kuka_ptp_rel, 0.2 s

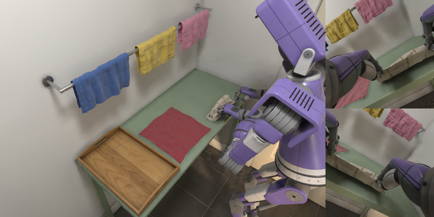R joints -22 26 9 126 12 -18 20, 351 -271 56, 49 9 -86, 87 -1 50, 0, tips 15 41 125, 21 51 126, 4 50 124, -12 45 121. L joints 37 11 -85 109 -47 -87 83, 350 -96 60, 50 -9 -86, -87 1 -50, 0, tips 11 -47 123, 21 -53 126, 4 -61 124, -12 -50 120. Torso joints 483. Base. Camera -2 832 972, 49 -55 -68, -76 -65 -2

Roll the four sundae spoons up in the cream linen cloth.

R: PTP_REL {A1 3.44, A2 2.34, A3 -0.25, A4 1.76, A5 1.50, A6 -7.90, A7 1.13}
L: PTP_REL {A1 2.23, A2 -0.15, A3 2.42, A4 1.79, A5 6.29, A6 -0.69, A7 -2.37}
